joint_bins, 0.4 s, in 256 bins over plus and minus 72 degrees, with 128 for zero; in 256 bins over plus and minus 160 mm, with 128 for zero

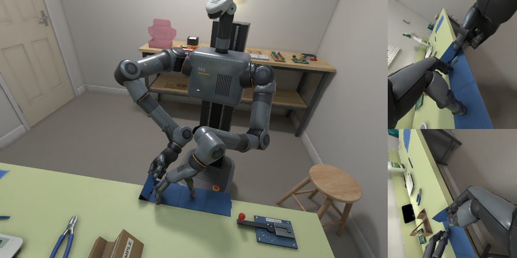R joints 86 42 -121 113 12 -82 -88, 602 -80 21, 97 22 0, 14 -61 -78, 0, tips 16 39 123, 24 51 124, 6 45 64, -14 43 56. L joints 33 15 -26 97 33 -73 -31, 640 31 19, 33 10 -94, -40 91 -4, 96, tips 18 10 122, 29 -106 124, 6 -107 125, -18 -107 121. Torso joints 510. Base. Camera 1011 192 606, -77 -24 -59, -34 94 6

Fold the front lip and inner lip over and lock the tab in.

129 117 123 121 132 114 117 1 128 128 128 128 128 128 128 128 128 128 128 128 128 128 128 128 128 128 128 255 128 128 128 128 128 128 128 128 128 128 128 128 128 128 128 128
